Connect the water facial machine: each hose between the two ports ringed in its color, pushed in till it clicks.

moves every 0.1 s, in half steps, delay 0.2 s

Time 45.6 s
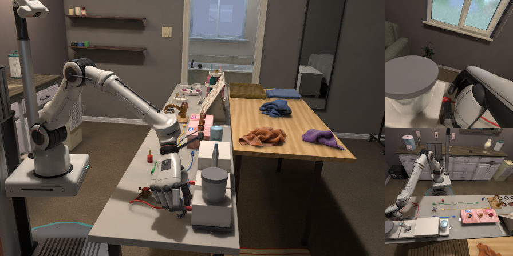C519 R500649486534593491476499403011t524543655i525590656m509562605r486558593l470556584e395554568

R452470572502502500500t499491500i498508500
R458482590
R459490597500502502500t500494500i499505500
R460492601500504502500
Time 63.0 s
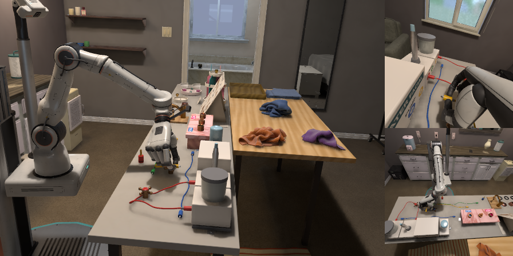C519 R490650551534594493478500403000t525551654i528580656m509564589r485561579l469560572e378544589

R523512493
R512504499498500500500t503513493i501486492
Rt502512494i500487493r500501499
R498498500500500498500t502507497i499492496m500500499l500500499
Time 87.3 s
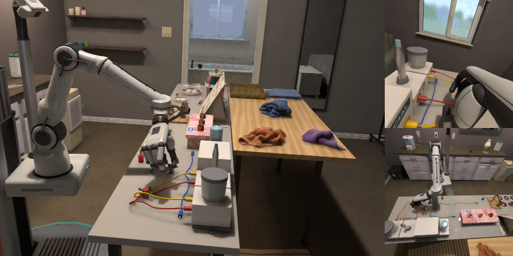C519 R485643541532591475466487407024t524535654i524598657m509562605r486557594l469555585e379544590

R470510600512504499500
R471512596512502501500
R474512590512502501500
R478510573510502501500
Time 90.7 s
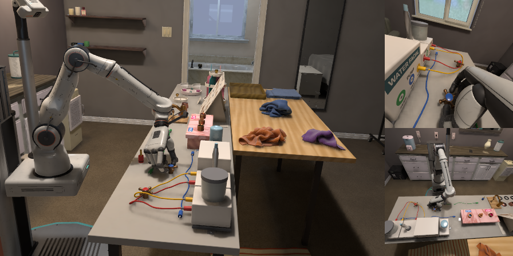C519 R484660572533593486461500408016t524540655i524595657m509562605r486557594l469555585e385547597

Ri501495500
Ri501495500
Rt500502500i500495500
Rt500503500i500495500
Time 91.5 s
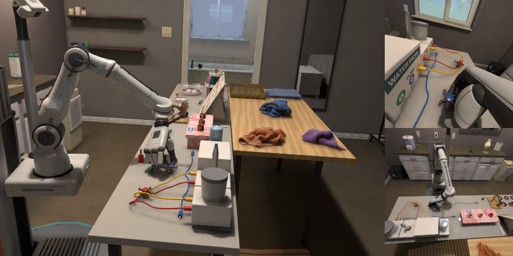C519 R484660572533593486461500408010t524544655i525588657m509561605r486557593l470556584e385547597

R498490498i501492496m500500495r500500496l501501496
R498474498t500508498i501491497m500500495r500500496l501501496
R508462499t501506499i501493498r500500496
R525458503t500504499i501495499m500500496r500501496l500501497
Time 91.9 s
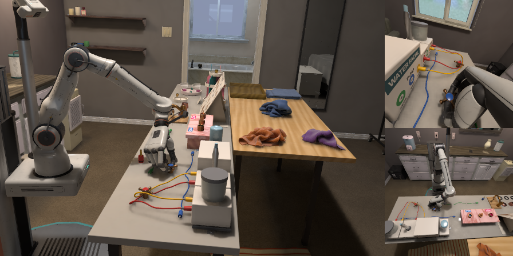C519 R484658572533593486462500408008t524544654i525587656m509562599r486557589l470557580e384547596

R539474505t501503499i501496499m500500496r499501496l500501497
R543502507t500504498m500500496r499501496l500501497
R533524504t501505498i501494497m500500496r499501496l500501497
R514530502t501506498i501493497m500501496r500501497l500501497
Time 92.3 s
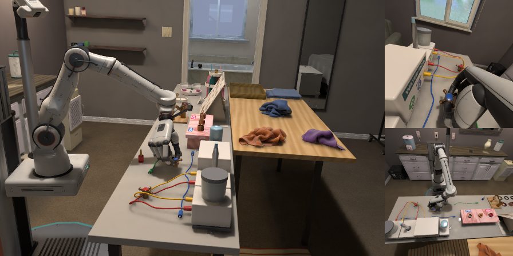C519 R492653573533593486461500408009t524544654i525587657m509562594r486558584l470558576e388549597

R502526500t501507498r500502498
R498518498t500508497i501492496m500502498r500502498
R498510498t500504498i500496498m500501500r500501500
Rt500499500i501500500m500499501r500499501l500500501
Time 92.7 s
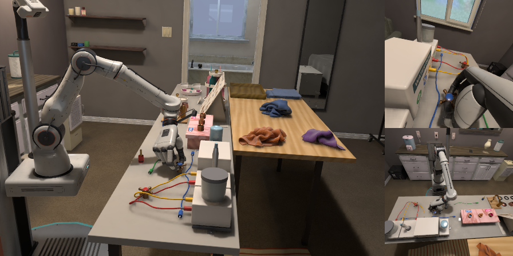C519 R494659573533593486461500408009t524544654i525586657m509563590r486559580l469559573e392551598

Ri500501500
Rt500498500i500502500m500499501
R498498500t500498500i499502500
Rt500497500i500503500
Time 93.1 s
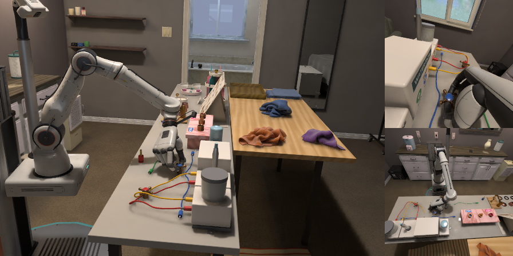C519 R494660573533593486461500408011t524542654i525588657m509562591r486559581l469559574e393551598

Rt500492501i499509500m500499506r500499503l501498503
Rt500493501i499509500m500500509r500499505l501498504
Rt500496500m500500509r500499505l502496505
Rm500500508l501497505
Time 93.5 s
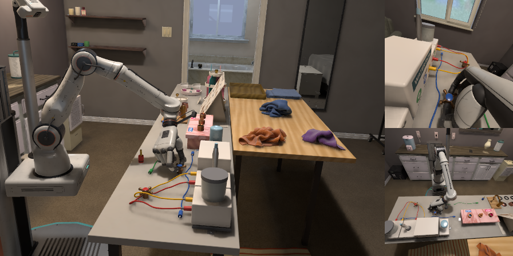C519 R494660573533593486461500408022t524535655i524596657m509561596r486558584l469557576e393551598

Rm500500505r500500503l501498504
Rm500500504r500500503
Rr500500503l501500502
Rr500500503l500500502
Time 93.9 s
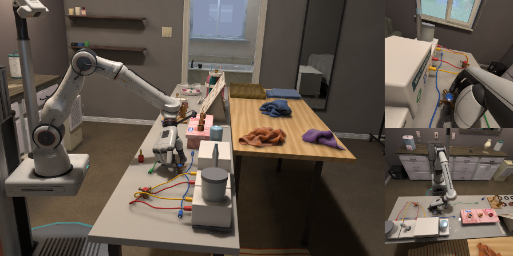C519 R494660573533593486461500408024t524535654i524598657m509561604r486557589l470554581e393551598

R498488498r500500503
R498472498r500500503l500501502
R498460498
R498460500
R500470500
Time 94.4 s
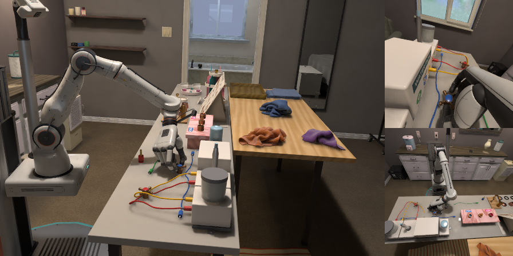C519 R494656573533593486461500408024t524535654i524598657m509562605r486557593l470555584e390550597

R500486500
hold
R498498498
hold
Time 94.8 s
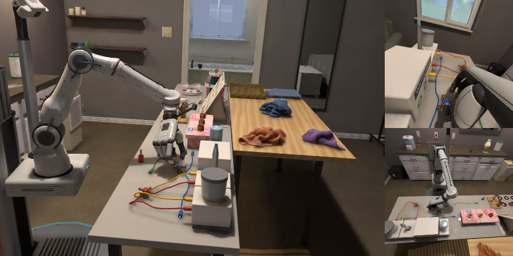C519 R494651573533593486461500408024t524535654i524598657m509562605r486557593l470555584e389549597

hold
R494498501500508500500t500503500i500497499
R488498501500516500500t500506500i500494499
R482498504500524500500
R478498505500532500500t500499500i500499500
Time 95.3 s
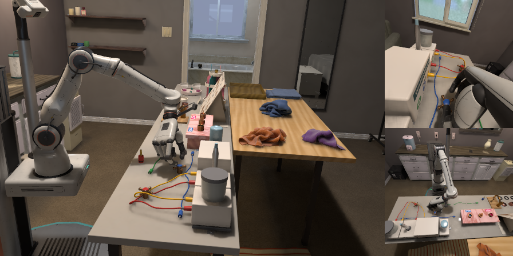C519 R493651573532593484456500410020t524537654i524596656m509562605r486557593l470555584e390550598

R478498505500536500500t500502499i500498499m500500498r499500499l500500499
R476498505502538500500t500499500i500499500m500501500r499500501l500500501
R476498505502536502500r499500500l501500500
R476498503500538502500t500504499i501495499m500500498r500500498l501501498
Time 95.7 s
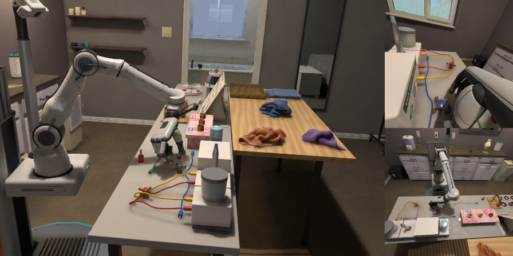C519 R488651574528593476435500424016t524540654i524593656m509562604r486557593l470555584e395552599

R476498503500538502500t500501500i500499500m500500501r501500500l501500500
R476500503500538500500t500504499i500497499m500500498r500500498l500500499
R476500503500538500500t500499501i499502501m500500502r500500502l500500502
R476500503500538500500l500500501
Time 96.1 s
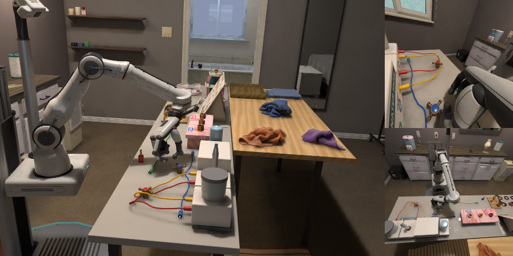C519 R483651575520593470416500446013t524542654i525591656m509562604r486557593l470555584e400556599

R478500503502536500500
R476502503502536500500
R476502503500538502500
R476502503500538502500
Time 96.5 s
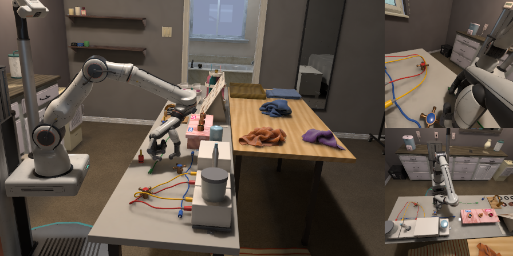C519 R477651576511593466404501472014t524541655i524592656m509562605r486557594l470555585e404558598

R476504503502538500500
R476504501502536500500
R478504501500536500500
R480502500500534500500
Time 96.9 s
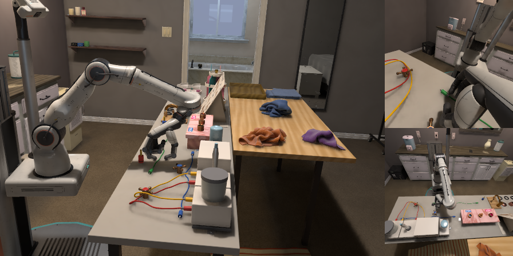C519 R472652577500593464400500500015t524541655i524592656m509562605r486557594l470555585e407560595

R484500500502526500500
R488500501502516500500
R494500501500508500500
R496500500
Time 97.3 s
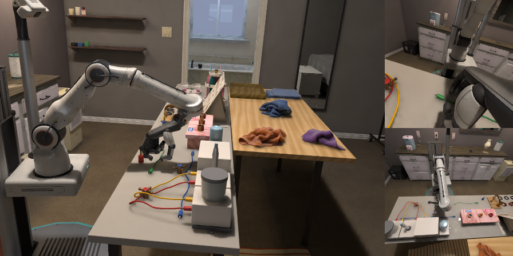C519 R468652577493593465402500520015t524541655i524592656m509562605r486557594l470555585e408561593

hold
R498498498
hold
hold
R489508489502502500500
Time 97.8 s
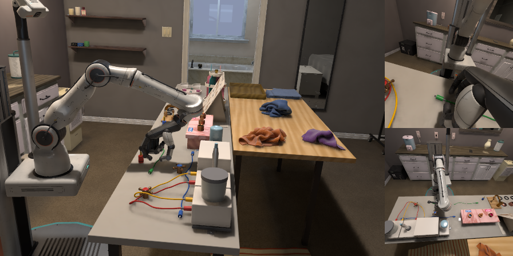C519 R468652577493593465402500521015t524541655i524592656m509562605r486557594l470555585e408561593

R480520480502504500500
R475530475500506500500
R475534475500506500500
R482534482
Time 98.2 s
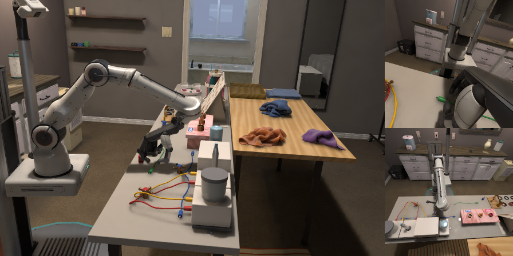C519 R465656574492593465403500523015t524541655i524592656m509562605r486557594l470555585e407560591

R491530493
R498524498
R498516500
hold
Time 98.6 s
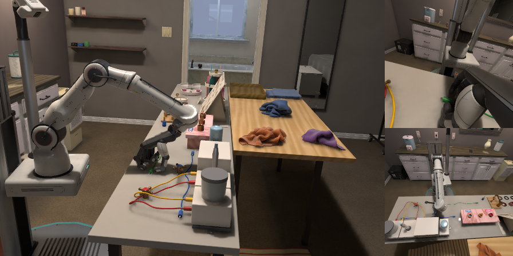C519 R462663571491593465403500525015t524541655i524592656m509562605r486557594l470555585e408561590

hold
Rt500503501i500498501
Rt500505501i501496501
hold
Ri500496500
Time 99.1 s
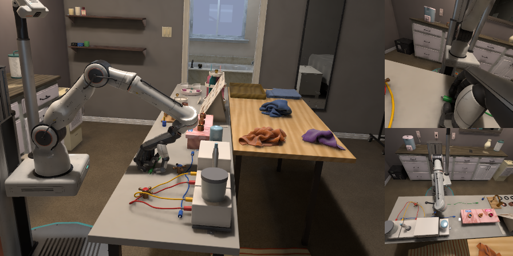C519 R462664571491593466403500525012t525543655i525590656m509562605r486557594l470555585e408561590

Rt499502500i500495500
hold
Rt499502500i500496500
Rt499503500i500496500
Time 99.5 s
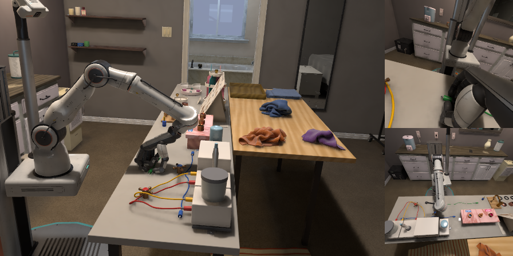C519 R463664571491593466403500525005t525546654i525585656m509562605r486557594l470555585e408561590

Ri500496501
Rt499503501i500496501
Rt500499500i500501500
Rt500505498i501495497m500500498r500500498l500500498
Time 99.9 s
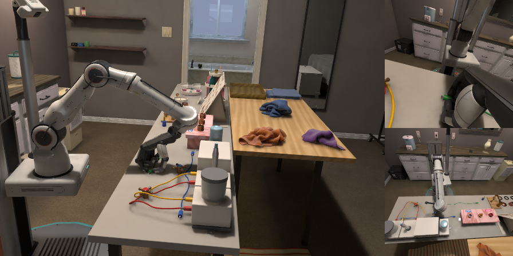C519 R462664571491593466403500525002t525548654i526581657m509562605r486557594l470555585e408561590

R498504498t501511495i502490494m500499495r500500496l501500496
Rt502515494i503486493r500500496l501501496
R496498498m500500495r500500496l502501496
R496480498t501515494i502486493m500500495r500500496l501501496
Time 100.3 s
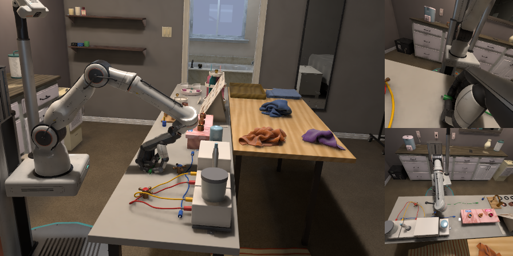C519 R463664571491593466403500525000t525550653i526580655m509561601r486557590l470556581e408561590

R498460498r500500496
R501440492500494500500t501511496i501489495m500500496r500501496l500501497
R500434484500486500500t501508497i501492497m500500496r500501496l500501497
R503444473500476498500t502510496i502490495m500500496r500501496l500501497
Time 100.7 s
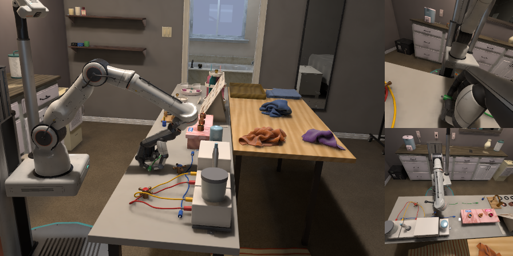C519 R462657571492594466403500523000t524551654i526580656m509561596r486557586l470557577e406559590

R504460465500468496500t502511495i503488494m500500496r499501496l500501497
R505470461500462496500t502513494i503487493m500501497l500501497
R503476461500464496500t502515493i503486492m500502498r499502498l500501498
R505478461498464498500m500502498r500502498l500501499
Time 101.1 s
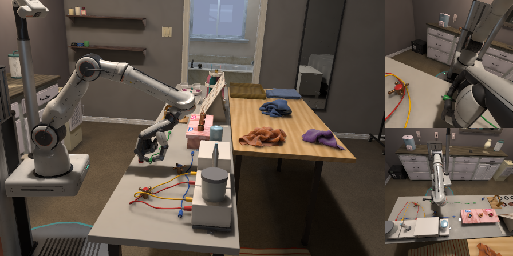C519 R464647563504594466400503497000t525551654i527580656m509562590r486558581l469559573e398554590

R505478459498464496500t502516493i502484492
R505480459500462496500m500501499r500502499
R507482459500462496500
R509484459500464496500
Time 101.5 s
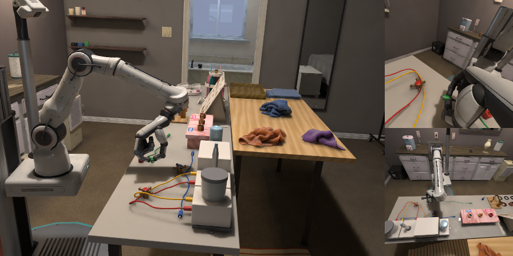C519 R466643555514594469404506473000t525551655i531579657m509564589r486560580l469559572e390549590

R511486458502464496500
R511490458502464498500
R513492458500464498500t503517491
R515496458502464496500
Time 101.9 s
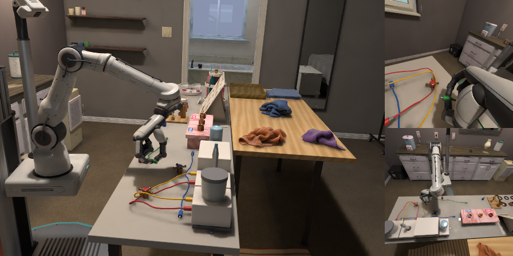C519 R469641547524594476415508448000t524551655i532578657m509564589r486561580l469559572e382546588

R517498458502464496500
R519500455502464496500
R521502455502464496500t504517491i497485491
R523504457502464496500
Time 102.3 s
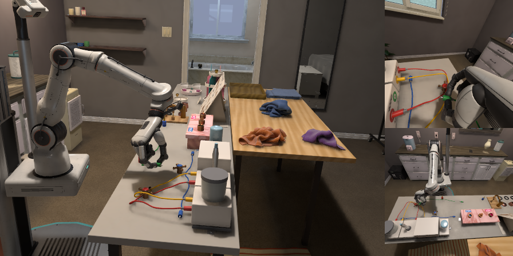C519 R475641537532594487435512425000t525551655i531578657m509564589r486561580l469559572e376544587

R525508457502464498500
R525510455502462498500i503486492
R525510455504464496500
R527512455504464496500
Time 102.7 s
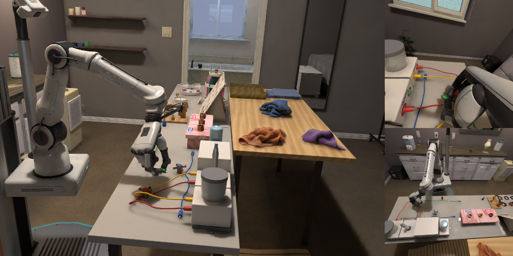C519 R480643529535594497455514412000t526551654i526579657m509564589r486561580l469559572e374543584

R531514456502464496500
R535524460502468496500
R538534467502476498500
R534536480500486498500
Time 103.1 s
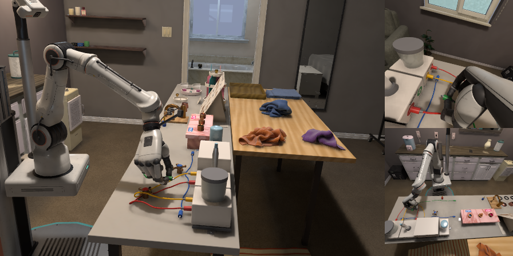C519 R487647520536593509481517403000t526551654i526579657m509564589r486561580l469559572e376544581

R525532493
R512518499
Rt502515494i502487493
Rt502510496i502491496m500500499r500501499l500500499
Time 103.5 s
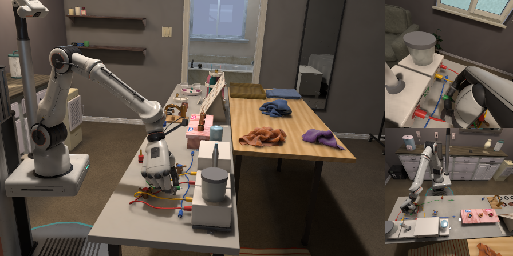C519 R492653518535593512487517402000t526551654i526579657m509564589r486561580l469559572e382546578

Rt501508497i501494497
R500498502
R512498501500498498500t501508497i501493496m500500501l501500500
R524496499500496498500
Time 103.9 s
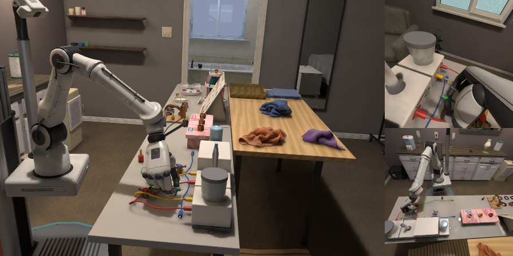C519 R493653518536593512487517402000t526551654i526580657m509564588r486562579l468559571e382546578

R534496500500494498500
R538496500500492498500
R530498498
R522496499
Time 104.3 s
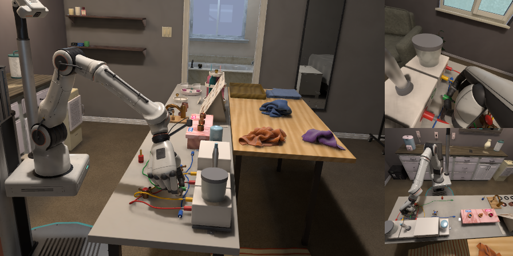C519 R500653517536592513491517402000t526551655i526580657m509564589r486562579l469559572e386548576

R512496501r499500500
R506496499
R502500500
R502502500
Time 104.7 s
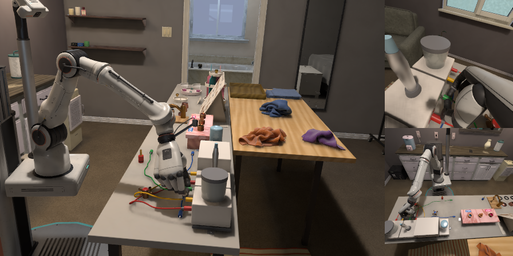C519 R503653517536592513492517402000t526551655i526580657m509564589r485562579l469559572e388550576

R502502500
R502500500
R504498500500506500500t501509496i502491494
R506496501500510502500t501511496i502489494
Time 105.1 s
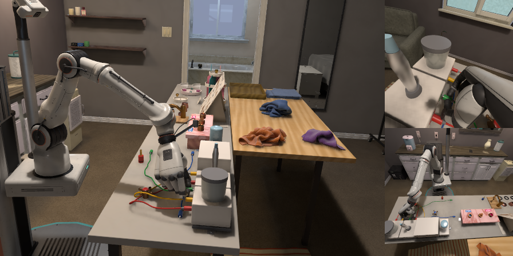C519 R504653517537592513491517402000t526551654i526580657m509564589r485562579l469559572e389550575

Rt502512495i503488493
R504496500500502500500t503514494i503486492
Rt503515493i503485491
R502496500t503516493i502484491
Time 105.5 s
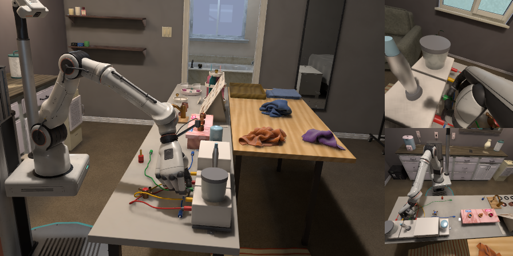C519 R504653517536592512487518402000t525551654i527580657m509564589r485562579l469559572e391551575

hold
hold
R506496499500502500500
R508496499500506502500
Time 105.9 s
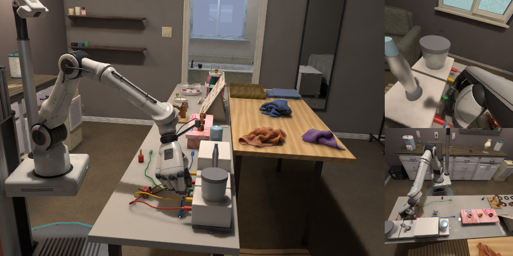C519 R504653517536592512487518402000t525551654i526579657m509564589r485562579l469559572e390551576

R510496501500508502500
R512496501500506500500
R514496498500506500500
R516494498498506502500
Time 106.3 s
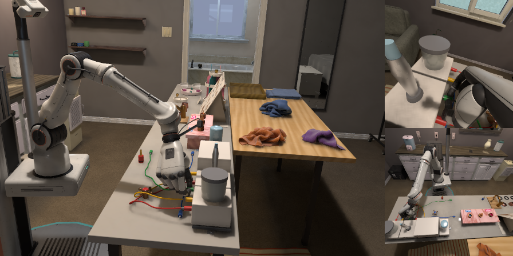C519 R505653517536593510482518403000t524551654i526580657m509564589r485562579l469559572e392552575

R516494500498506502500
R512496501500506500500
R512496499500504500500
Rt504516492
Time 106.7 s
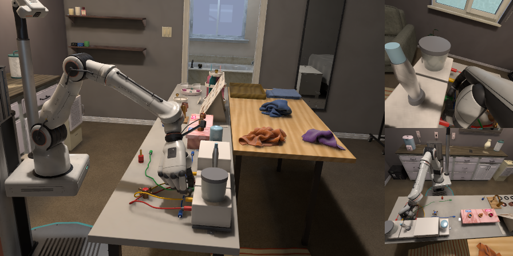C519 R506653517536593508477517404000t522551654i526580657m509564589r485562579l469559572e395553575

R510496499
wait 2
R504498500
R500498500
R496500498
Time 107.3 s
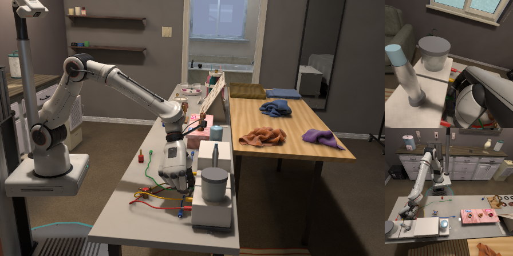C519 R507653517536593508476517404000t521552654i526580657m509564589r485562579l469559572e395553575

R494500499
hold
hold
R496500500t503512494i503488494
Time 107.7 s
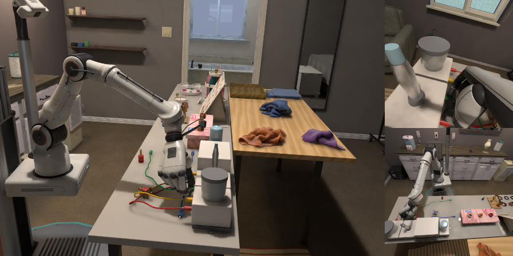C519 R506653517536593508477517404000t523551655i526579656m509564589r485562579l469559572e394553576

Rt501504498i501496498
Rt500499500i500501500l500500501
Rl500500501
Rt500498500i499502500l501500500
